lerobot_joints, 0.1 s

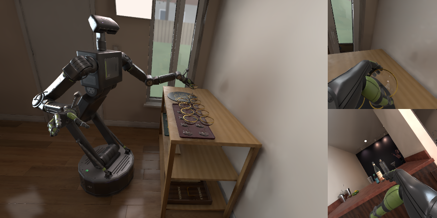R joints -41 25 38 129 131 41 -29, 315 -573 1031, 95 -30 -12, -23 -89 40, 96, tips 15 -12 123, 21 106 124, 4 106 125, -13 107 122, -28 104 102. L joints 41 32 14 58 -7 -50 87, 636 644 952, 78 4 -63, 5 -100 0, 81, tips 15 2 125, 21 -98 126, 4 -91 126, -12 -90 122, -27 -90 109. Torso joints 427. Base. Camera 792 -973 1386, -25 88 -42, 95 31 9
{"right_j1.pos": -41.3, "right_j2.pos": 25.2, "right_j3.pos": 38.1, "right_j4.pos": 128.9, "right_j5.pos": 131.1, "right_j6.pos": 41.0, "right_j7.pos": -29.2, "right_grip.pos": 100, "right_thumb_x.pos": 14.9, "right_thumb_y.pos": -12.0, "right_thumb_z.pos": 123.1, "right_index_x.pos": 21.1, "right_index_y.pos": 105.6, "right_index_z.pos": 124.2, "right_middle_x.pos": 3.9, "right_middle_y.pos": 106.3, "right_middle_z.pos": 125.3, "right_ring_x.pos": -12.6, "right_ring_y.pos": 106.7, "right_ring_z.pos": 121.6, "right_little_x.pos": -28.2, "right_little_y.pos": 104.4, "right_little_z.pos": 102.2, "left_j1.pos": 41.2, "left_j2.pos": 32.0, "left_j3.pos": 14.2, "left_j4.pos": 58.2, "left_j5.pos": -7.2, "left_j6.pos": -50.1, "left_j7.pos": 87.4, "left_grip.pos": 85, "left_thumb_x.pos": 14.9, "left_thumb_y.pos": 1.6, "left_thumb_z.pos": 124.8, "left_index_x.pos": 21.0, "left_index_y.pos": -98.1, "left_index_z.pos": 125.6, "left_middle_x.pos": 4.0, "left_middle_y.pos": -91.4, "left_middle_z.pos": 125.8, "left_ring_x.pos": -12.4, "left_ring_y.pos": -90.0, "left_ring_z.pos": 121.5, "left_little_x.pos": -27.5, "left_little_y.pos": -90.1, "left_little_z.pos": 108.9, "t1.pos": 427.0, "forward.pos": 0.0, "left.pos": 0.0, "turn_left.pos": 0.0}

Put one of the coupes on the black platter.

{"right_j1.pos": -41.4, "right_j2.pos": 25.2, "right_j3.pos": 38.1, "right_j4.pos": 128.9, "right_j5.pos": 131.1, "right_j6.pos": 41.0, "right_j7.pos": -29.1, "right_grip.pos": 100, "right_thumb_x.pos": 14.9, "right_thumb_y.pos": -12.0, "right_thumb_z.pos": 123.1, "right_index_x.pos": 21.1, "right_index_y.pos": 105.6, "right_index_z.pos": 124.3, "right_middle_x.pos": 3.9, "right_middle_y.pos": 106.3, "right_middle_z.pos": 125.3, "right_ring_x.pos": -12.6, "right_ring_y.pos": 106.7, "right_ring_z.pos": 121.6, "right_little_x.pos": -28.2, "right_little_y.pos": 104.3, "right_little_z.pos": 102.2, "left_j1.pos": 43.5, "left_j2.pos": 31.3, "left_j3.pos": 13.5, "left_j4.pos": 53.4, "left_j5.pos": -9.1, "left_j6.pos": -47.4, "left_j7.pos": 88.9, "left_grip.pos": 69, "left_thumb_x.pos": 15.9, "left_thumb_y.pos": -21.4, "left_thumb_z.pos": 125.8, "left_index_x.pos": 20.2, "left_index_y.pos": -85.0, "left_index_z.pos": 127.6, "left_middle_x.pos": 5.2, "left_middle_y.pos": -81.4, "left_middle_z.pos": 125.3, "left_ring_x.pos": -12.4, "left_ring_y.pos": -90.2, "left_ring_z.pos": 121.5, "left_little_x.pos": -27.9, "left_little_y.pos": -91.3, "left_little_z.pos": 108.5, "t1.pos": 427.0, "forward.pos": 0.0, "left.pos": 0.1, "turn_left.pos": 0.0}
